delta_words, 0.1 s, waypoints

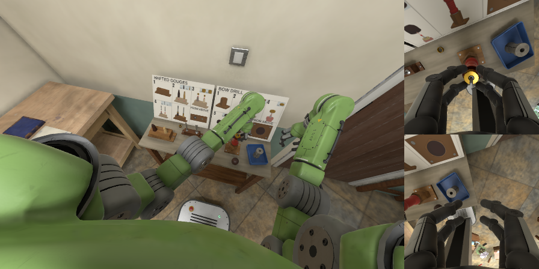R 418 575 302, 0 100 0, 88 0 -47, 32, tips 19 -24 146, 18 24 147, -18 24 146, -18 -24 147. L 199 641 391, 0 100 0, 81 0 -59, 15, tips 19 15 147, 18 -16 147, -18 -15 147, -18 16 147. Base. Camera 808, 0 85 53, 100 0 0

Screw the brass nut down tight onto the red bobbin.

R right 0 close 1t500499500i500500500m500501500r500500500 L right 0 tipaway 0 close 8t500495500i500505500m500505500r500495500 B500501500
